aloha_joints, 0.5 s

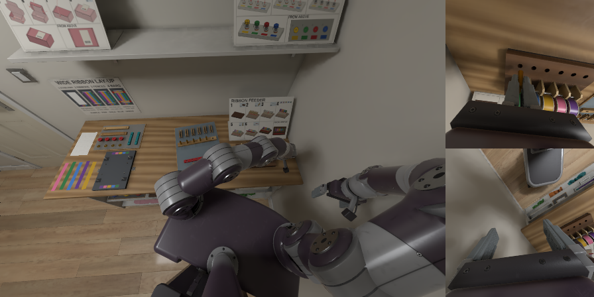R joints 31 -12 45 116 0 30 -31, 277 -320 307, 0 0 -100, 0 100 0, 94. L joints -41 72 27 38 -28 39 86, 517 -114 83, 29 14 -95, -41 91 1, 10. Torso joints 855. Base. Head 21 59. Camera 6 22 915, 48 19 -86, 36 -93 0
[-0.707, 1.259, 0.465, 0.661, -0.495, 0.682, 1.501, 0.11, 0.540, -0.205, 0.785, 2.029, -0.003, 0.532, -0.538, 1.00, 0.855, 0.000, 0.000, 0.000, 0.367, 1.031]

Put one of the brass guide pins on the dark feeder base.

[-0.706, 1.304, 0.454, 0.633, -0.501, 0.670, 1.507, 0.00, 0.541, -0.204, 0.785, 2.028, -0.002, 0.532, -0.540, 1.00, 0.855, 0.000, 0.000, 0.000, 0.366, 1.031]
